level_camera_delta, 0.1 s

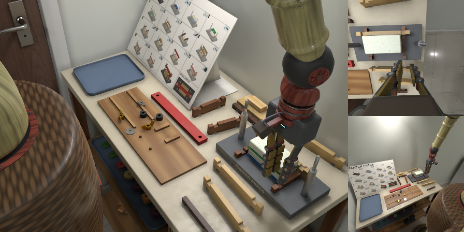R 226 621 532, 0 100 0, 56 0 -83, 21. Camera 732, 0 66 75, 100 0 0

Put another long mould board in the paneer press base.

R489501493500462500500
